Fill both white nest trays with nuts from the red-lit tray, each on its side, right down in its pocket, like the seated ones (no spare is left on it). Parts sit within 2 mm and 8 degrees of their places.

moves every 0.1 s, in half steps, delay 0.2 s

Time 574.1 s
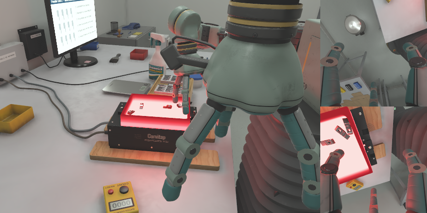C526 R525580422516597480561474426142t500420647i569540647m431540647e538544497 L521545304500600500504500600142t500582647i571459647m429459647e576507265

R498484508504498501500t500506500i491495499m509495499
R496484511506498501500t500505500i490494500m510494500
R493484513507496504500t500505500i490494500m511494500
R491486515507496504500t500507500i489494500m511494500
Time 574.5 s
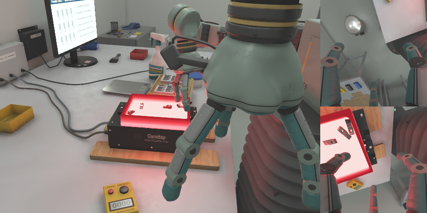C526 R525579423516597481562475426115t500433647i556533647m443533647e538542497 L521545304500600500505500600142t500582647i571459647m429459647e576507265

R491488515509496504500t500508500i490494500m511494500
R491490517510496502500t500508500i490494500m511494500
R491490517510496502500t500508500i490494500m510494500
R491490517510496502500t500508500i490494500m510494500
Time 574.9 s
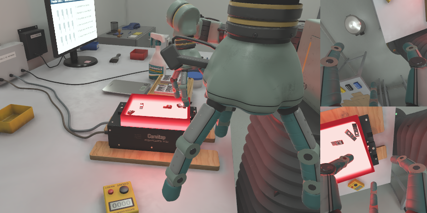C526 R523577425515598486564479426091t500441647i544526646m456526646e538538497 L521545304500600500504500600142t500582647i571459647m429459647e576507265

R491492517509496504500t500509500i490494500m510494500
R490494518509496504500t500511500i490494500m510494500
R490494518509496504500t500512500i490494500m510494500
R490494518511496504500t500512500i490494500m510494500
